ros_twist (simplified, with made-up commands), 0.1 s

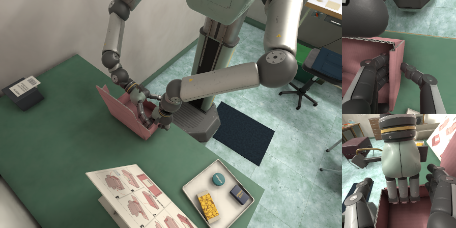R 524 73 886, -2 94 -34, 100 1 -2, 120, tips 0 -70 145, 23 68 147, 0 68 147, -23 68 147. L 531 82 812, 1 -25 -97, -2 97 -25, 4, tips 0 10 142, 23 -11 145, 0 -11 145, -23 -11 144. Base. Camera 867 364 1577, -46 -30 -84, -63 78 7

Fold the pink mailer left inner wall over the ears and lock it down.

right_twist: {linear: {x: -0.005, y: 0.009, z: -0.001}, angular: {x: 0.00, y: 0.00, z: 0.00}}
right_gripper: {position: 0.120}
right_thumb: {thumb_x: 0.000, thumb_y: 0.000, thumb_z: 0.000}
right_index: {index_x: 0.000, index_y: 0.000, index_z: 0.000}
right_middle: {middle_x: 0.000, middle_y: 0.000, middle_z: 0.000}
right_ring: {ring_x: 0.000, ring_y: 0.000, ring_z: 0.000}
left_twist: {linear: {x: -0.002, y: 0.002, z: -0.012}, angular: {x: 0.00, y: 0.00, z: 0.00}}
left_gripper: {position: 0.000}
left_thumb: {thumb_x: 0.000, thumb_y: 0.050, thumb_z: 0.020}
left_index: {index_x: 0.000, index_y: -0.031, index_z: 0.014}
left_middle: {middle_x: 0.000, middle_y: -0.020, middle_z: 0.010}
left_ring: {ring_x: 0.000, ring_y: -0.027, ring_z: 0.017}
cmd_vel: {linear: {x: 0.000, y: 0.000}, angular: {z: 0.00}}
